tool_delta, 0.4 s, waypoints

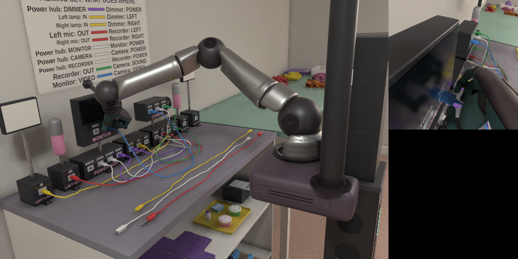R -328 357 1187, -44 86 26, 47 -3 88, 15, tips 17 26 107, 17 68 108, 7 43 73, -10 41 64, -22 39 56. Base. Camera 519, -1 30 95, 100 5 0

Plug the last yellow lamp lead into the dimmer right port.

R476485456502500497499t501502500i501498500m500500501r500500502l500500503 B500500500
